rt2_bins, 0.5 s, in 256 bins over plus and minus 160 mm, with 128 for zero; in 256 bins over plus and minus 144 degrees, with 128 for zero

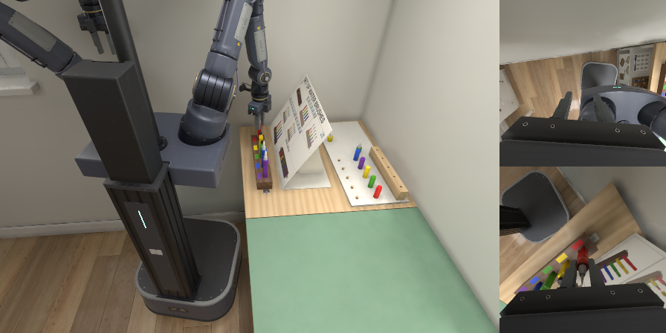R 275 -320 117, 0 0 -100, 92 -38 0, 21. L 236 235 422, 0 0 -100, 0 -100 0, 40. Base. Camera -749 -442 806, 73 12 -67, 15 -99 -2

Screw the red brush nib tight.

0 128 128 128 128 128 75 229 128 128 128 128 128 128 161 128 128 128
